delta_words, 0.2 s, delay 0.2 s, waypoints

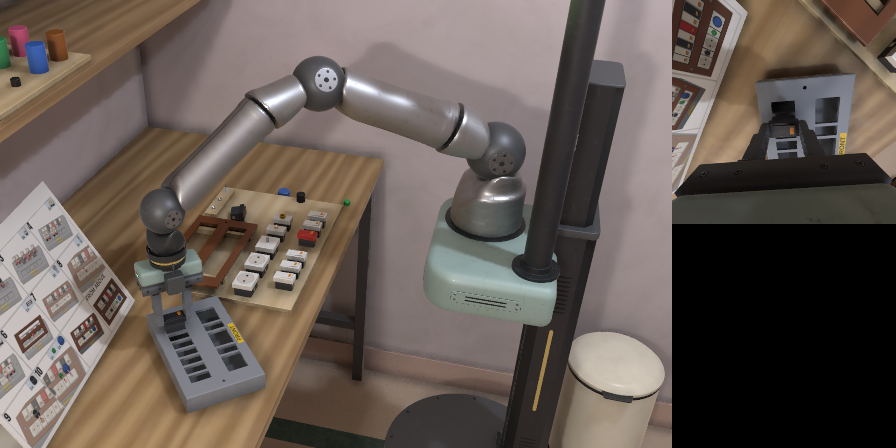R -278 928 1151, 0 100 -1, 89 1 46, 41. Base. Camera 996, 1 53 85, 100 -2 0

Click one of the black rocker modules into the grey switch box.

R down 21 tipaway 1 close 10 B500500500
